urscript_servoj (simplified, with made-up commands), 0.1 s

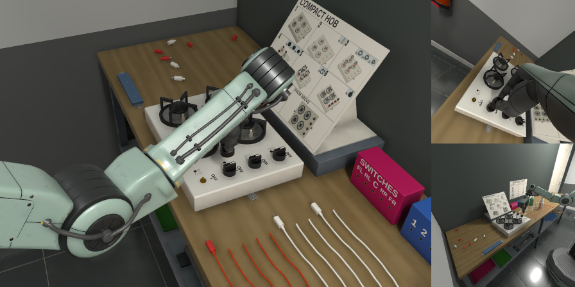R joints 53 42 68 34 -94 -61, 577 -454 969, 1 0 -100, 96 27 1, 0, tips 19 41 148, 22 65 151, 8 54 76, -13 51 67. Torso joints 677. Base. Camera -134 -390 1559, 77 -4 -64, -5 -100 1
servoj([0.9224, 0.7351, 1.1886, 0.5990, -1.6347, -1.0649])
rq_move(255)
set_thumb([0.019, 0.041, 0.148])
set_index([0.022, 0.065, 0.151])
set_middle([0.008, 0.054, 0.076])
set_ring([-0.013, 0.051, 0.067])
set_torso([0.677])
set_base([0.000, 0.000, 0.0000])

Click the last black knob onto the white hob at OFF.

servoj([0.9186, 0.6617, 1.2650, 0.6279, -1.6308, -1.0722])
set_thumb([0.021, 0.055, 0.144])
set_index([0.025, 0.051, 0.144])
set_ring([-0.013, 0.051, 0.068])
